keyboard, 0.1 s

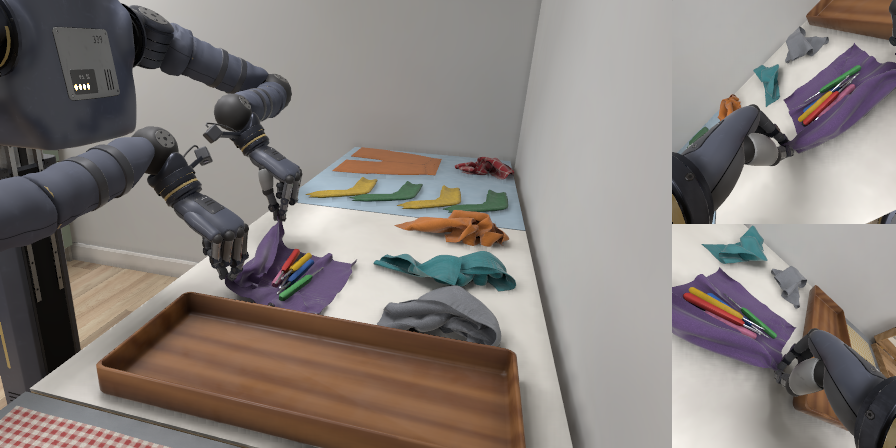R -163 353 724, 4 100 -1, 94 -4 -34, 0, tips 16 40 123, 17 54 124, 7 45 63, -10 43 56, -22 42 51. L -100 325 940, 4 100 -1, -93 4 36, 0, tips 15 -40 126, 16 -52 126, 6 -45 63, -10 -43 56, -22 -42 51. Base. Camera 401, 1 34 94, 100 -4 0

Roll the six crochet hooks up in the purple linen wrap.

R> a4 f2 w2 L> a5 f3 w2
